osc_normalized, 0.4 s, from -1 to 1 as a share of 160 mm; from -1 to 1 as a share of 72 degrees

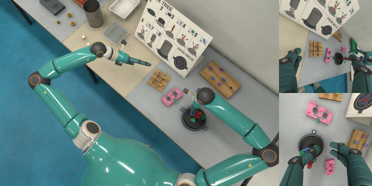R 484 -127 153, 23 4 -97, 97 1 23, 24, tips 0 -21 146, 12 20 146, -12 20 147. L 519 210 199, 39 -68 -62, -14 -71 69, 126, tips 0 73 146, 12 -71 147, -12 -72 147. Base. Camera 67 -38 1236, 28 16 -95, 46 -89 -1

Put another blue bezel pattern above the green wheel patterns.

[0.507, -0.080, -0.066, 0.072, -0.216, -0.464, 0.62, 0.000, 0.000, 0.000, 0.000, 0.000, 0.000, 0.000, 0.000, 0.000, 0.000, 0.000, 0.000, 0.000, 0.000, 0.000, -1.00, 0.000, 0.000, 0.000, 0.000, 0.000, 0.000, 0.000, 0.000, 0.000, 0.000, 0.000, 0.000]
